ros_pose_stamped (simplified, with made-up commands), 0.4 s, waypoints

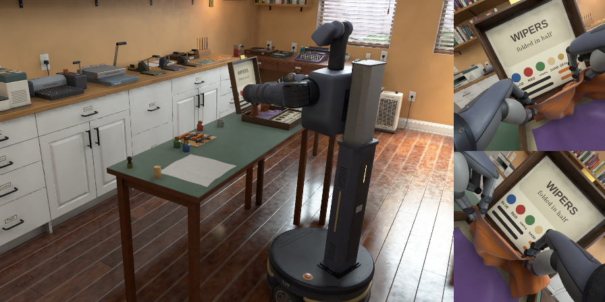R 760 -252 887, 38 17 -91, 71 58 40, 0, tips 15 36 125, 24 48 125, 6 48 126, -10 43 56, -22 42 51. L 686 -120 885, 46 -15 -87, -86 -31 -40, 0, tips 16 -37 125, 24 -48 125, 6 -46 125, -10 -43 56, -22 -42 51. Base. Camera -1050 1497 1510, 72 -59 -37, -62 -78 3
right_pose: {position: {x: 0.7598, y: -0.2518, z: 0.8871}, orientation: {x: 0.428, y: 0.878, z: 0.161, w: 0.138}}
right_gripper: {position: 0.0000}
right_thumb: {thumb_x: 0.0145, thumb_y: 0.0361, thumb_z: 0.1253}
right_index: {index_x: 0.0238, index_y: 0.0477, index_z: 0.1248}
right_middle: {middle_x: 0.0065, middle_y: 0.0483, middle_z: 0.1262}
right_ring: {ring_x: -0.0104, ring_y: 0.0427, ring_z: 0.0558}
right_little: {little_x: -0.0219, little_y: 0.0419, little_z: 0.0508}
left_pose: {position: {x: 0.6855, y: -0.1198, z: 0.8852}, orientation: {x: -0.773, y: 0.583, z: -0.236, w: 0.083}}
left_gripper: {position: 0.0000}
left_thumb: {thumb_x: 0.0165, thumb_y: -0.0375, thumb_z: 0.1248}
left_index: {index_x: 0.0241, index_y: -0.0479, index_z: 0.1250}
left_middle: {middle_x: 0.0063, middle_y: -0.0460, middle_z: 0.1249}
left_ring: {ring_x: -0.0099, ring_y: -0.0432, ring_z: 0.0557}
left_little: {little_x: -0.0218, little_y: -0.0420, little_z: 0.0511}
base: {forward: 0.0000, left: 0.0000, turn_left: 0.000}

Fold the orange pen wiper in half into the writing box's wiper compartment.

right_pose: {position: {x: 0.7335, y: -0.2631, z: 0.8702}, orientation: {x: 0.458, y: 0.863, z: 0.162, w: 0.136}}
right_thumb: {thumb_x: 0.0186, thumb_y: 0.0703, thumb_z: 0.1095}
right_index: {index_x: 0.0187, index_y: 0.0334, index_z: 0.1182}
right_middle: {middle_x: 0.0042, middle_y: 0.0331, middle_z: 0.1168}
right_ring: {ring_x: -0.0101, ring_y: 0.0424, ring_z: 0.0559}
right_little: {little_x: -0.0215, little_y: 0.0419, little_z: 0.0508}
left_pose: {position: {x: 0.6700, y: -0.1246, z: 0.8686}, orientation: {x: -0.762, y: 0.597, z: -0.238, w: 0.079}}
left_thumb: {thumb_x: 0.0190, thumb_y: -0.0686, thumb_z: 0.1104}
left_index: {index_x: 0.0191, index_y: -0.0337, index_z: 0.1182}
left_middle: {middle_x: 0.0043, middle_y: -0.0324, middle_z: 0.1165}
left_ring: {ring_x: -0.0101, ring_y: -0.0435, ring_z: 0.0555}
left_little: {little_x: -0.0213, little_y: -0.0414, little_z: 0.0514}
